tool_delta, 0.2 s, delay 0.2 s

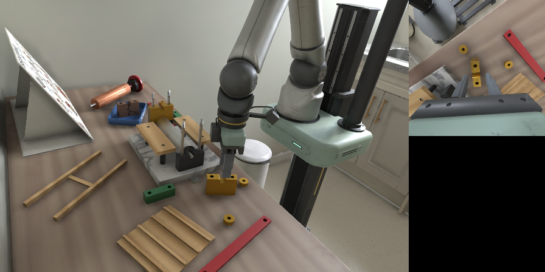R 86 421 582, 0 100 0, 7 0 -100, 40. Base. Camera 506, 4 50 86, 100 -8 0

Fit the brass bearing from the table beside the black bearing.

R493496528 B500500500
